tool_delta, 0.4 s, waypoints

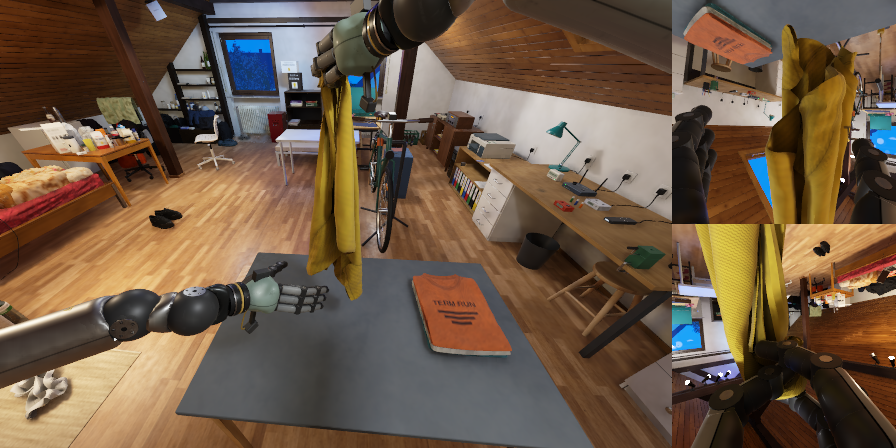R -14 13 543, -51 31 80, -84 1 -54, 0, tips 0 2 141, 23 -15 138, 0 18 150, -23 -9 140. L -89 438 381, 64 42 64, -70 0 71, 126, tips 0 76 145, 23 -74 147, 0 -74 147, -23 -74 147. Base. Head 3 35. Camera 863, 0 58 82, 100 0 0

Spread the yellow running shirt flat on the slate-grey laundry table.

R500500500500500500500t500520485i500500500m500471488r500498498 L507516499505500504495t500493500i500507500m500507500r500507500 E500500
